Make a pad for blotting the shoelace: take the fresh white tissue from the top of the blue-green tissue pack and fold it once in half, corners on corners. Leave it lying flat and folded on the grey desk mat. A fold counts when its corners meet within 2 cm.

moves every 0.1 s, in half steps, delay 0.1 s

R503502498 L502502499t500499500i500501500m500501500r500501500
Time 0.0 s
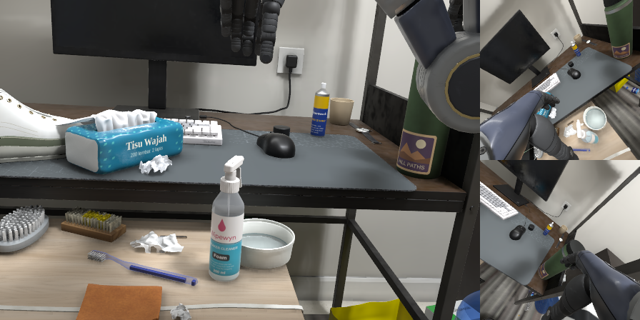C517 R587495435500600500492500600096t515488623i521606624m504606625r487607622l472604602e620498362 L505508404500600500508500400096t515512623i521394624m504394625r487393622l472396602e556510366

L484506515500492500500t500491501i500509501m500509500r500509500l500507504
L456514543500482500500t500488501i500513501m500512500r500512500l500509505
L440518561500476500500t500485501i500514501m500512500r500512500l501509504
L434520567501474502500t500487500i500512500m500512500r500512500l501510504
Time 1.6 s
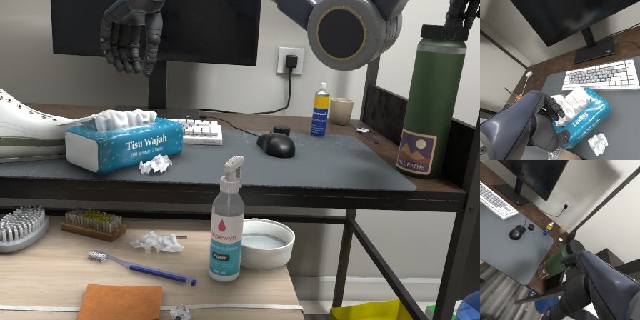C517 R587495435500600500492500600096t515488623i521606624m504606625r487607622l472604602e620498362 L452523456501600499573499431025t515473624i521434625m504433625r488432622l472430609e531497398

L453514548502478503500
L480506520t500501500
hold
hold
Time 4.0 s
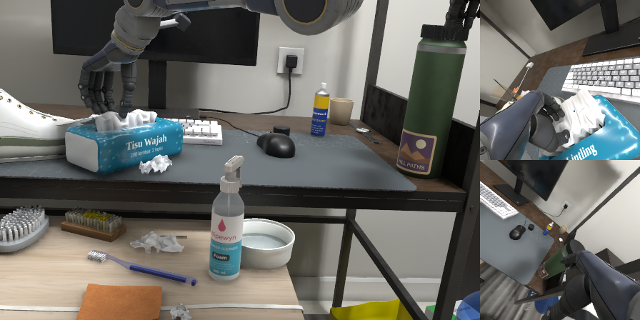C517 R587495435500600500492500600096t515488623i521606624m504606625r487607622l472604602e620498362 L441545468501600500579500439025t515473624i521433625m504433625r488432622l472430609e523490403

hold
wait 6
L503502498
L503506498
hold
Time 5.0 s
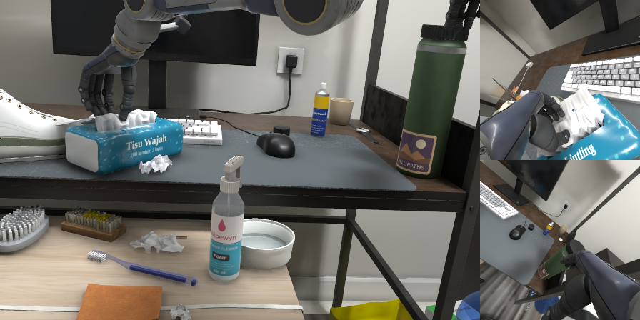C517 R587495435500600500492500600096t515488623i521606624m504606625r487607622l472604602e620498362 L441546468500600500579500439025t515473624i521433625m504433625r488432622l472430609e522490403

hold
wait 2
L502502499
L502506499
hold
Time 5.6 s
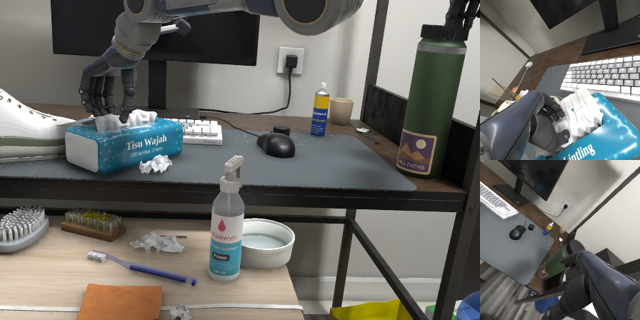C517 R587495435500600500492500600096t515488623i521606624m504606625r487607622l472604602e620498362 L441547468500600500579500439025t515473624i521433625m504433625r488432622l472430609e522490403

hold
L502500499
hold
Lt500497500i500503500m500504500r500504500l500504500
Lt500496500i500504500m500505500r500505500l500505500
L502498499i500504500m500505500r500505500l500505500
Lt500497500i500504500m500505500r500505500l500506500
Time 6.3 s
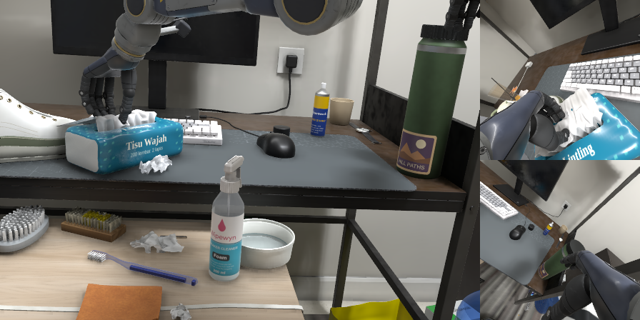C517 R587495435500600500492500600096t515488623i521606624m504606625r487607622l472604602e620498362 L441547468500600500579500439017t515470624i521437625m504438625r488437622l472434609e522490403

Lt500497500i500504500m500505500r500505500l500506500
Lt500497500i500504500m500505500r500505500l500506500
Lt500497500i500505500m500505500r500505500l501506500
Lt500496500i500505500m500505500r500505500l501506500
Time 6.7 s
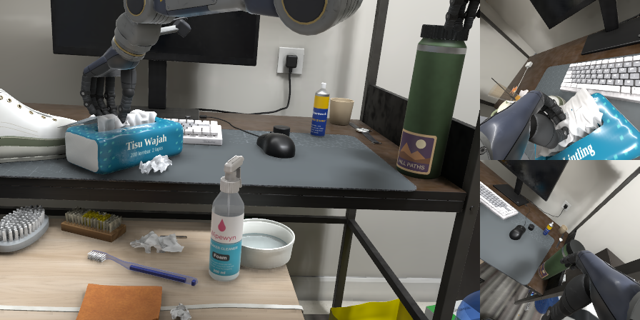C517 R587495435500600500492500600096t515488623i521606624m504606625r487607622l472604602e620498362 L441547468500600500579500439010t515467624i521441625m504443625r488442622l472441610e522490403

Li500505500m500505500r500506500l500506500
Lt500496500i500505500m500505500r500506500l500506500
Lt499496500i500505500m500505500r500506500l500505500
Lt499496500i500505499m500505499r500505500
